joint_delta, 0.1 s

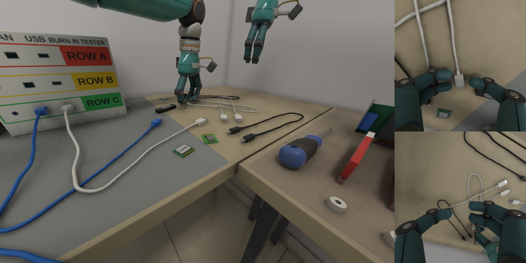R joints 111 48 -63 61 90 -97 -113, 646 -171 131, 2 7 -100, -87 50 2, 27, tips 0 -22 130, 12 22 131, -12 22 130. L joints 109 27 -74 53 82 -88 25, 633 32 14, 5 7 -100, -91 42 -2, 27, tips 0 23 129, 12 -21 131, -12 -21 131. Torso joints 390. Base. Head 0 29. Camera 187 0 141, 88 0 -48, 0 -100 0

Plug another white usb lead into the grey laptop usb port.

R500500500500500500500501t500501500i500500500m500500500 L494488501478496507521501t500500500i500500500m500500500 B500500500 E499500
